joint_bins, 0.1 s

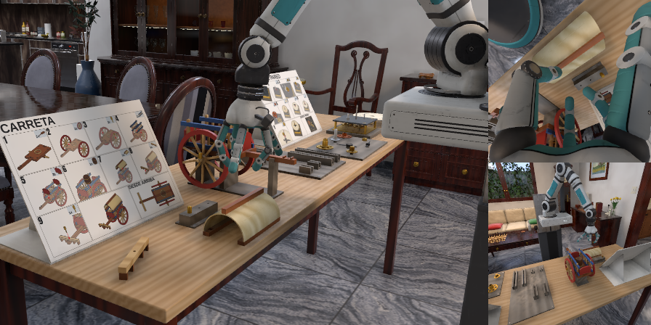R joints -33 29 117 2 30 32, 463 264 957, 5 5 -100, 100 -2 5, 50, tips 0 -34 146, 111 -36 131, 19 26 146, -20 27 146, -112 -36 129. Torso joints 764. Base. Camera -82 1272 1276, 46 -85 -27, -88 -48 3

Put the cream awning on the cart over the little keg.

127 135 126 132 125 126 81 128 128 128 128 128 128 128 128 128 128 128 128 128 128 128 128 128 128 128
